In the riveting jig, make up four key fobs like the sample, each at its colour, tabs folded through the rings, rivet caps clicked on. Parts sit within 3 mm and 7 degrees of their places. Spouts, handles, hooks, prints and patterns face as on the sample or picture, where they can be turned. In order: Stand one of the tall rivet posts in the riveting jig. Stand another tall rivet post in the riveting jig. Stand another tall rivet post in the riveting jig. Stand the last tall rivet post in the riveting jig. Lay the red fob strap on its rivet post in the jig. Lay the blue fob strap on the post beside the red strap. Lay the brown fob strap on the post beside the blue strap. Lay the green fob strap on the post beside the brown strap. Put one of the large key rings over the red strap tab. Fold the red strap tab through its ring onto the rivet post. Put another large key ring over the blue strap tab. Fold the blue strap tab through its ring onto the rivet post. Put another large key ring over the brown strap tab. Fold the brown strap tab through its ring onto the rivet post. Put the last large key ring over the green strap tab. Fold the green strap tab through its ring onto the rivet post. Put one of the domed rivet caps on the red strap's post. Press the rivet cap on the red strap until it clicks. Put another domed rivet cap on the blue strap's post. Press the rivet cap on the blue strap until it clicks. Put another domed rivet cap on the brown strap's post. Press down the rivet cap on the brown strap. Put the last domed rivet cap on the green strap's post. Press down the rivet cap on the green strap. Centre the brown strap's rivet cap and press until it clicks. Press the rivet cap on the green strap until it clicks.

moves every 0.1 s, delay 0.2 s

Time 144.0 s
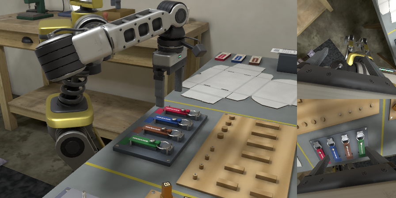C523 R513582447500600500453500411110e453543409 L465540597501600501526500404110e410502641

R496522503500500500460
R494530503500500500460
R493535504500500500460
R494534504500500500488
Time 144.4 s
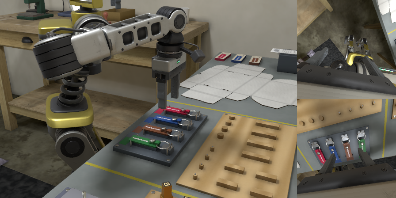C523 R512588448500600500453500411050e451542410 L465540597501600501526500404110e410502641

R496525503
R497515502
R498507501
hold
